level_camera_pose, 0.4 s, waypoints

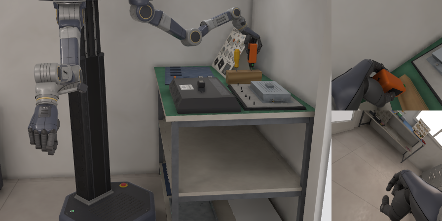R -326 447 1028, 0 100 0, 10 0 -99, 4, tips 18 33 106, 18 61 108, 7 43 74, -10 40 66, -22 39 60. L 485 344 2201, 0 100 0, -100 0 -8, 36, tips 15 -21 124, 24 -72 126, 6 -71 126, -11 -43 56, -22 -42 51. Base. Camera 525, 0 30 95, 100 1 0
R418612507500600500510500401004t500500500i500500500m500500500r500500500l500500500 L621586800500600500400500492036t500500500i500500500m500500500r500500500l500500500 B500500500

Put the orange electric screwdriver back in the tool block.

R418612507500600500510500401005 L621586800500600500400500492039t500503500i500498500m500498500l501500501
